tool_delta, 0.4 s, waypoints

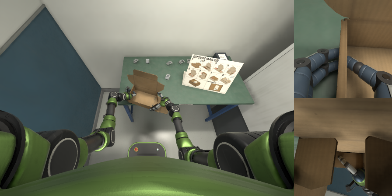R 60 877 440, -77 51 37, -33 16 -93, 126, tips 0 -88 137, 12 93 134, -12 93 134. L -139 879 536, 28 61 74, 93 1 -36, 3, tips 0 9 141, 12 -12 145, -12 -11 145. Base. Head 0 62. Camera 912, 0 88 47, 100 0 0

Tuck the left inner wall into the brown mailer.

R500500500500500499499t500502501i500499500m500498501 L495500503499502499497t500486493i500522489m500520489 B500500500
